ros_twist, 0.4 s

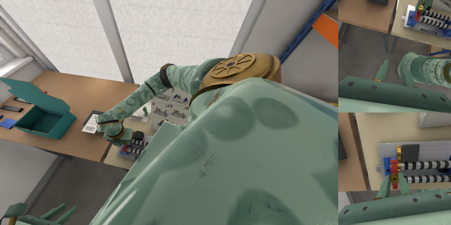R 363 -146 86, 1 -2 -100, -87 -49 0, 22. L 339 144 153, 16 -45 -88, -94 -33 0, 32. Base. Head -60 55. Camera 62 -62 671, 29 -49 -82, -86 -50 0

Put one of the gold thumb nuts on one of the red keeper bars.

right_twist: {linear: {x: 0.001, y: 0.001, z: 0.006}, angular: {x: 0.02, y: -0.04, z: -1.76}}
right_gripper: {position: 0.000}
left_twist: {linear: {x: 0.000, y: 0.000, z: 0.000}, angular: {x: 0.00, y: 0.00, z: 0.00}}
left_gripper: {position: 0.032}
cmd_vel: {linear: {x: 0.000, y: 0.000}, angular: {z: 0.000}}
head: {pan: 0.00, tilt: 0.00}
